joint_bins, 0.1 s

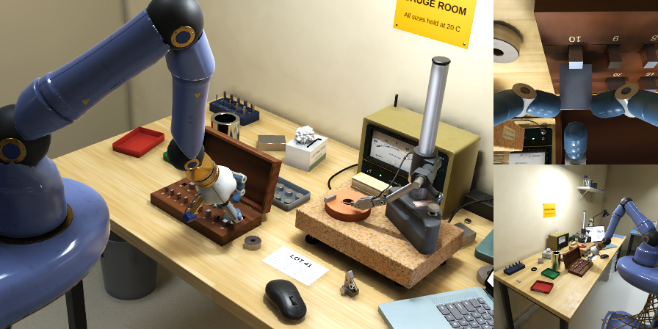R joints 40 48 25 132 -2 -31 -87, 520 -75 71, 61 5 -79, 37 86 34, 21, tips 0 -22 133, 19 11 134, -10 6 129. Torso joints 573. Base. Camera -464 -1042 942, 64 60 -48, 70 -71 3

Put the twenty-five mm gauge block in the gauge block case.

134 132 132 126 121 124 131 10 128 128 128 128 128 128 128 128 128 128 128 128 128
